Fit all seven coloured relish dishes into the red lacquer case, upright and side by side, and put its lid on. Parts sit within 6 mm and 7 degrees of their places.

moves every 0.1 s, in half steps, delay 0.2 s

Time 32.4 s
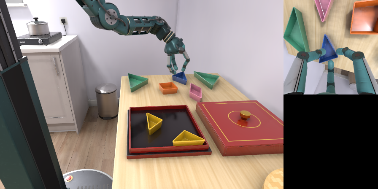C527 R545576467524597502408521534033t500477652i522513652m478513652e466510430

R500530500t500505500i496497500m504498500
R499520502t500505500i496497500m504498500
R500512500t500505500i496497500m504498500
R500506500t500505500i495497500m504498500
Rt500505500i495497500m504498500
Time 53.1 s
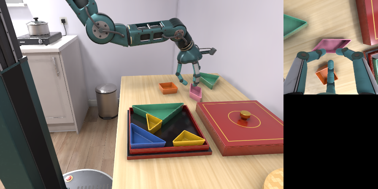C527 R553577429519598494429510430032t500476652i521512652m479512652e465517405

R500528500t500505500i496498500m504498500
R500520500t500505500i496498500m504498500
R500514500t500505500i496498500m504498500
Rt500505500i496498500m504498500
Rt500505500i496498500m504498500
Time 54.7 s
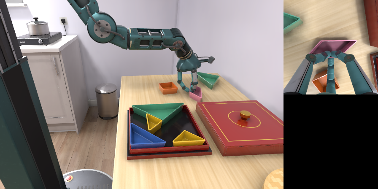C527 R553585429519598494429510430001t500493652i507504652m490506652e467517406

R500496500t500513493
R500488500m518490489
R500468500
R497450498
R482440483501498498500
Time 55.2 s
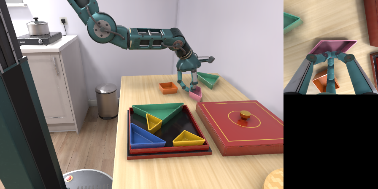C527 R553583429519598494429510430000t500493652i506504651m490506652e466517405

R462440465501494498500t500516491i481489487m520489487
R435444443500490500500t500517489i479488484m522487484
R419448427500488500500t500519488i477487482m524486482
R404458417499486502500
R401470415499486502500
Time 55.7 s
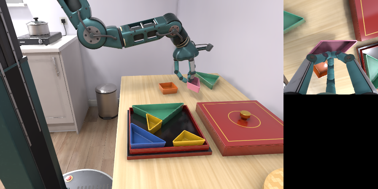C527 R546570423520598496432511427000t500494652i506504652m491505652e457521402

R398480411499484502500m524486483
R398488411499484502500
R398494411499484502500
R397500413499484502500
R397508413499486502500
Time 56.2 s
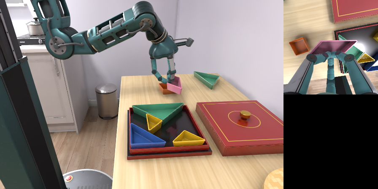C527 R521562401521598498442511419000t500494651i506503651m491505652e436527395

R399516414499486502500
R407528421499488502500
R418538429499490502500
R440540448499492502500
R459532466499494502500
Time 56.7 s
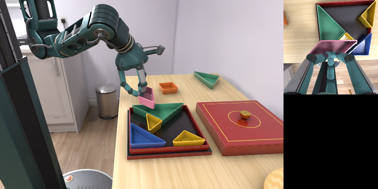C527 R495565379521598501453511412000t500494651i506503651m491505652e421527399

R480520482
hold
hold
hold
hold
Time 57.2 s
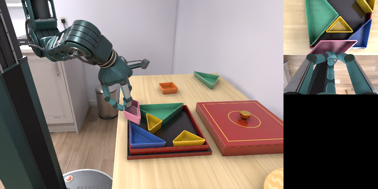C527 R485571371520598502457510410000t500494651i506503651m491505652e421527402

R510500499
R522504498
R526510498499502502500
R522516498
R512524500
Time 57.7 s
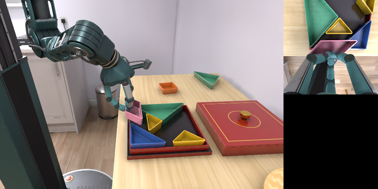C527 R487572371520598501457510410000t500494651i506503651m491505652e422527400

R504532500
R500532500t500519488m523487484
R500526500
R500518500
R500512500
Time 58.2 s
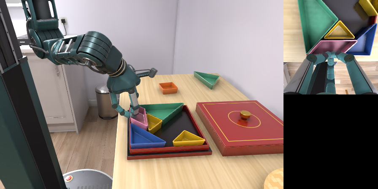C527 R490578371519598501456509411000t500494651i506503651m491505652e423527399

hold
hold
hold
R500500500t500510495i488493492m512493493
Rt500500499i499500500m501500500
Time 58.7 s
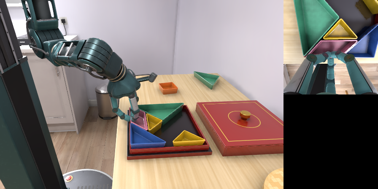C527 R490581371519598501456509411000t500494651i506503651m491505652e423527399

Rt500499500i501500500m499500500
Rt500499500i501501500m499501500
Rt500499499i502501499m498501499
Rt500498500m498501500
Rt500493500i506503500m495503500
Rt500491501i506504501m494503501
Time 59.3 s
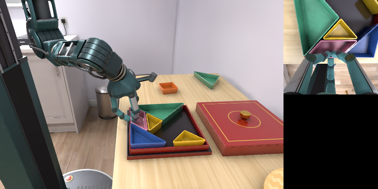C527 R490581371519598501456509411004t500491652i508505652m489507652e423527399

Rt500494501i505503501m494504501
Ri502501501m497501501
R500494500t500501500m502499500
R500482500t500501500
R500476500
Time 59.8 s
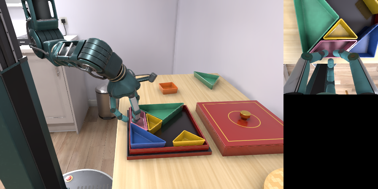C527 R490581371519598501456509411019t500483653i514508652m483510652e423527399

R500478500
R500484500
hold
hold
hold
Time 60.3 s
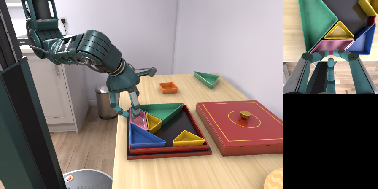C527 R490577371519598501456509411016t500484653i514508653m485508652e423527399

R507484516499496502500t500494500i505503500m496502500
R517468535496492503500t500489500i510506500m491505500
R533464564493484505500t500489500m491505500
R546470590489478508500
R554476608489474508500
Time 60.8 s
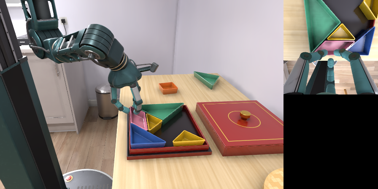C527 R492573374518598500458508410025t500479653i518510653m482510652e423527399

R557482616489474508500
R559488620489474508500
R559492620492472507500
R559494620492472507500
R559498620492472507500
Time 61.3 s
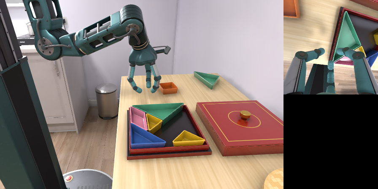C527 R505567401511599492478495403039t500472653i524514653m476514652e431527396

R559504620492472510500
R557512616492472510500
R553522607491472509500
R546530594491474509500
R534530570493480505500
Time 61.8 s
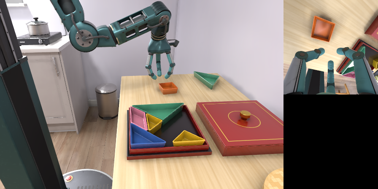C527 R520568431506599486504486401039t500472653i524514653m476514652e455522404

R521524544496486503500
R510516519499492502500
hold
hold
hold
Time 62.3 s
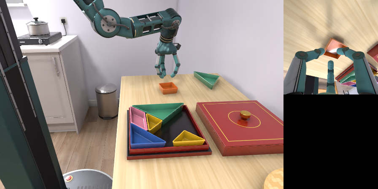C527 R528574448504598480520480404039t500472653i524514653m476514652e468514415

hold
hold
R500510500t500506500i495497500m504498500
R499522497
R499532497t500506500i495497500m504498500
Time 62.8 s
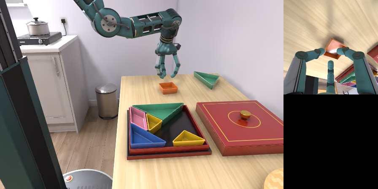C527 R528574447504598481521480404039t500472653i524514653m476514652e468514415

R501536498t500506500i495497500m504498500
R500536500t500505500i495497500m504498500
R500530500t500506500i495497500m504498500
R500520500t500506500i495497500m504498500
R500512500t500505500i495497500m504498500
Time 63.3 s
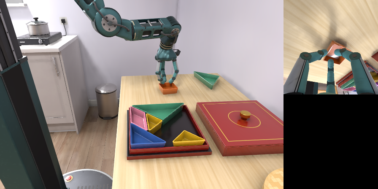C527 R528582447504598481521480404023t500481653i517510653m481511652e469513415

R500506500t500506499i495497499m504498500
Rt500506499i494497499m504498500
Rt500505500i495497500m504498500
Rt500499500i499500500m504497500
Rm505497500
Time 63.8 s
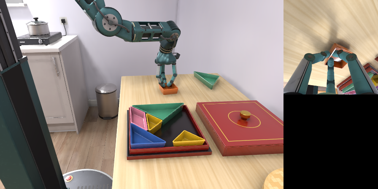C527 R528586447504598481521480404009t500489653i511506653m487508652e469513415

Rm506497499
Rm506497499
Rt500502499i498499499m502499499
Rt500509496i489494494m510494494
Rt500517491i480488486m519489486
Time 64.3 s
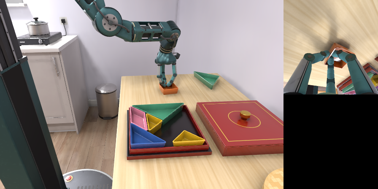C527 R528585447504598481521480404006t500487653i510506653m492505653e469513415

Rt500521488i476486482m524486481
R500496500
R500488500t500520488i479488484
R500468500
R500450496
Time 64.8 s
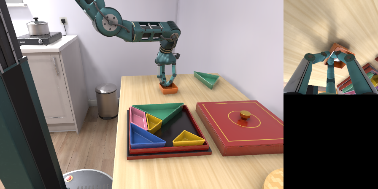C527 R528585447504598481521480404000t500489652i506503651m494503651e469513415

R500440475498508499500
R499440449498516499500
R496442417498524499500
R493448393498530499500
R493458377498536499500
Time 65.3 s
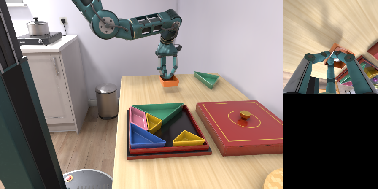C527 R528573442504598480515480403000t500490652i506503651m494503651e467515412

R492470370499538502500
R493482368499538502500
R492490367499538502500m522486483
R491494369497538501500m522486483
R492500367497540501500m521486483
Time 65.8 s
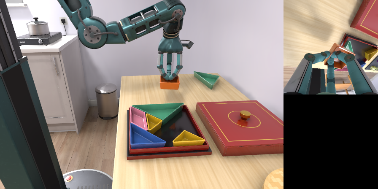C527 R525564411498598480485480403000t500490652i506503651m494503651e460520399

R492506367498540499500m521486483
R492516370498540499500m521486483
R491528381498538499500m521486483
R492536395499534502500m521486483
R495534422500526500500m521486483
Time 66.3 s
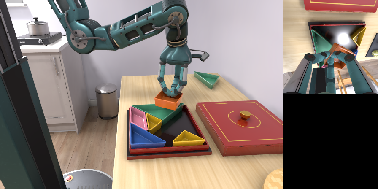C527 R523565377491598482452480415000t500490652i506503651m494503651e458521388

R499528449500518500500i480488485m521486483
R499518477i480488485m521485483
R499506493t500521487i480488485m521485483
Ri480488485m521485483
Ri480488485m521485483
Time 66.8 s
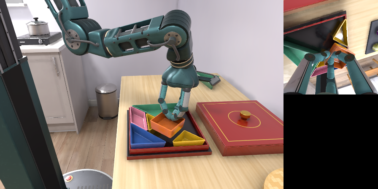C527 R521572359487598486435480426000t500490652i506503651m494503651e458520382

Ri480488485m521485483
Ri480488485m521485483
Ri480488485m520485483
Ri480488485m520485483
R499500502i480488485m520485483
R499508502i480488485m520485483
R496518503503500499500t499520487i480488485m520485483
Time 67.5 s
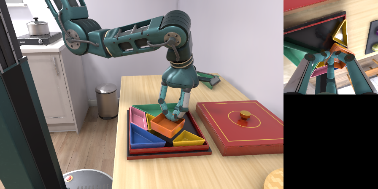C527 R521572359487598485436480426000t500490652i506504651m494503651e458520382

R497528501i480488485m520485483
R498532499t499520487i480488485m520485483
R500530500i480488485m520485483
R499526502i480488485m520484483
R500520500i480488485m520484483
